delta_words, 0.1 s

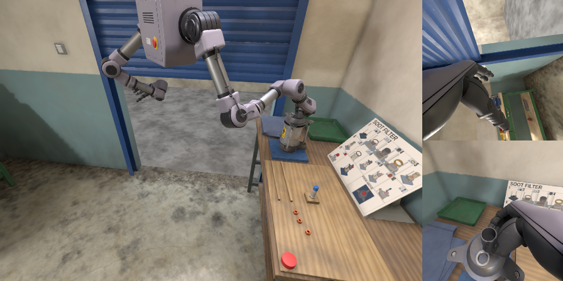R 492 430 950, 7 85 52, 98 3 -18, 30, tips 15 21 124, 22 67 125, 5 65 125, -12 43 56, -28 40 51. L -516 489 1311, -83 49 -25, 37 16 -92, 96, tips 15 12 123, 26 -105 124, 5 -106 125, -16 -106 122, -40 -102 103. Base. Camera 1543, 1 54 84, 100 -1 0

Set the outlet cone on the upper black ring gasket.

R down 4 tipaway 0 close 15t505535488i499482494m500485493r500500500l500500500 L right 0t500500500 B500500500
